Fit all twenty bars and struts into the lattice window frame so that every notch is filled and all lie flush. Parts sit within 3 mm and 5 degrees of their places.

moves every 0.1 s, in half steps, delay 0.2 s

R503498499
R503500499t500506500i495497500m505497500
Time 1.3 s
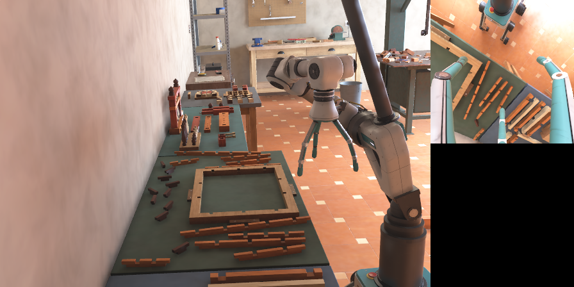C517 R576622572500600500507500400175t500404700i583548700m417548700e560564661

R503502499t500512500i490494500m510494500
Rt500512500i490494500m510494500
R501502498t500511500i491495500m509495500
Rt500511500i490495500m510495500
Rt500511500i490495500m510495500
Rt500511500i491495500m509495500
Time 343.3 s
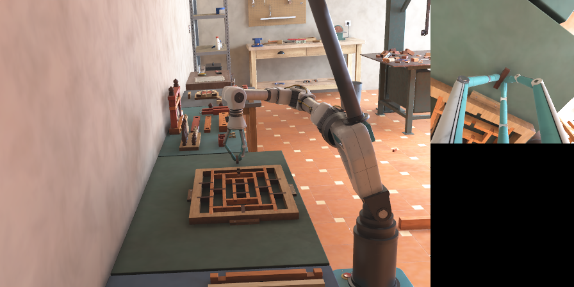C517 R516672737499600501600501500006t500487698i503507696m496507697e595612778

hold
hold
Rt500511496i490492495m510492495
Rt500499500i499500500m500500501
Ri501500500m499500500
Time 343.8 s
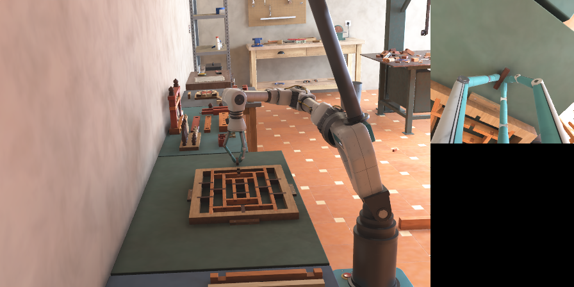C517 R516673736499600501600501499006t500487698i504507696m496507696e595612778

Rt500499500i501501500m499501500
Rt500499500i501501500m499501500
Rt500498500i502501500m498501500
Rt500492500i509503501m491503501
Rt500492501i511503502m489503502
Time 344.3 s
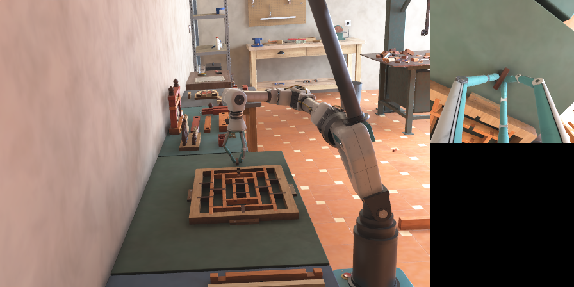C517 R516673736499600501600501499012t500484698i506509697m494508697e595613778

Rt500495501i510502502m490502502
Ri506501501m494501501
hold
Ri502500500
Rm499500500
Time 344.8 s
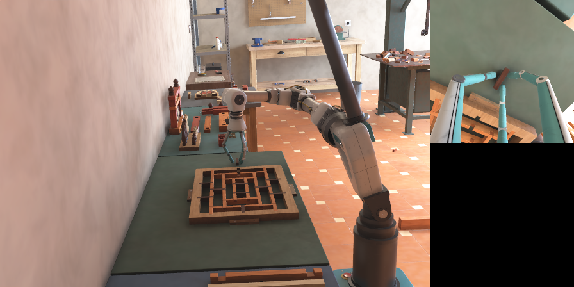C517 R516673736499600501600501499032t500477699i519511699m481512699e595613778

hold
hold
R504496500
R507494499
R504494500
R501494498499500497500
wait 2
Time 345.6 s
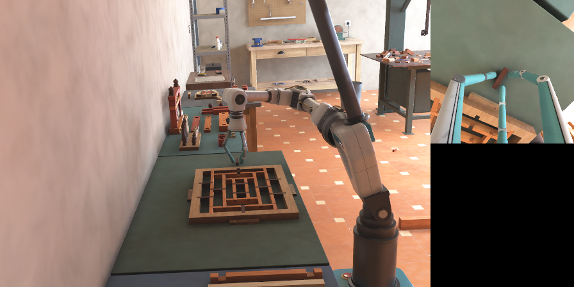C517 R517673737499600501600501499033t500477699i519511699m480511699e595613778

R501498498
Re500494500
hold
hold
hold
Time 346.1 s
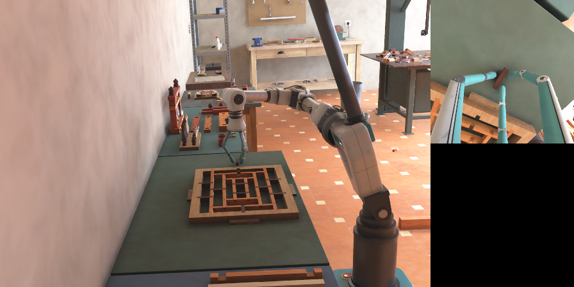C517 R516673737500600500600500499033t500477699i519511699m480511699e595612778

R501498498t500505500i496498500m504497500
Rt500511500i491495500m509495500
Rt500512500i490494500m510494500
Rt500502499i498499499m502499499
Rt500508497i491494496m510494496
